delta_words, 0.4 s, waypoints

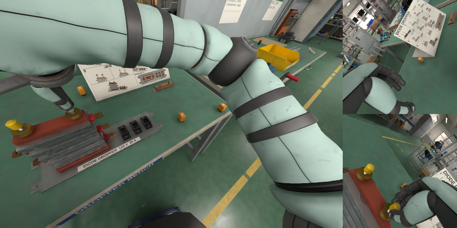R -212 200 177, -2 100 4, -77 -4 64, 7, tips 13 29 104, 20 50 105, 5 47 105. L -446 76 107, 0 100 0, 9 0 -100, 33, tips 12 -17 105, 20 -62 105, 5 -62 106. Base. Camera 398, 7 76 65, 100 -9 0

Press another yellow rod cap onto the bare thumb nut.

R down 3 near 1 close 7t501518494i498492497m500492496 L right 0 open 1t500500500 B500500500
